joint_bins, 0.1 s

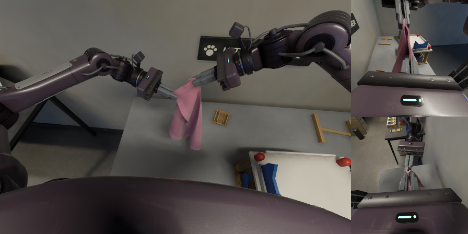R joints 72 55 -58 114 -60 22 68, 460 -28 556, 3 82 -58, 100 -4 0, 6. L joints 66 54 -75 98 -44 51 43, 455 41 486, -25 -94 -25, -97 26 0, 3. Torso joints 942. Base. Camera 125 7 878, 52 5 -85, 10 -100 0

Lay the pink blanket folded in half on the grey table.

128 127 128 128 128 127 128 16 128 131 132 132 128 126 132 0 128 128 128 128
